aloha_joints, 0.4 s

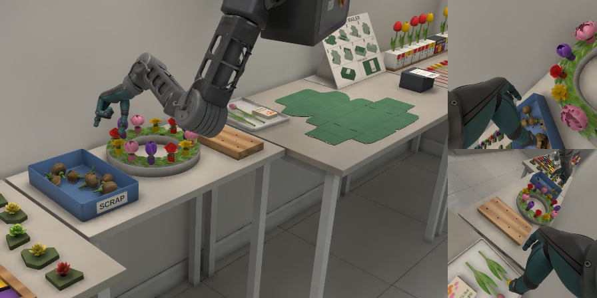R joints 39 79 -70 115 80 -54 -45, 363 -348 194, -6 -34 -94, 19 92 -34, 47, tips 15 4 124, 15 89 125, 7 43 74, -10 40 66. L joints 7 29 -36 108 -12 -76 29, 488 232 159, 4 41 -91, -100 9 0, 54, tips 15 1 125, 15 -94 125, 6 -44 75, -10 -40 66. Torso joints 532. Base. Camera -508 1560 866, 38 -82 -43, -90 -44 4
[0.114, 0.506, -0.626, 1.889, -0.209, -1.329, 0.512, 0.57, 0.015, 0.001, 0.125, 0.015, -0.094, 0.125, 0.006, -0.044, 0.075, -0.010, -0.040, 0.066, 0.679, 1.379, -1.220, 2.014, 1.402, -0.947, -0.791, 0.49, 0.015, 0.004, 0.124, 0.015, 0.089, 0.125, 0.007, 0.043, 0.074, -0.010, 0.040, 0.066, 0.532, 0.000, 0.000, 0.000]

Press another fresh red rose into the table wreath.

[-0.052, 0.745, -0.482, 2.084, -0.075, -1.289, 0.528, 0.56, 0.015, 0.000, 0.125, 0.015, -0.094, 0.125, 0.006, -0.044, 0.074, -0.010, -0.040, 0.065, 0.679, 1.378, -1.220, 2.013, 1.401, -0.948, -0.791, 0.49, 0.015, 0.004, 0.124, 0.015, 0.090, 0.125, 0.007, 0.043, 0.074, -0.010, 0.040, 0.066, 0.532, 0.000, 0.000, 0.000]
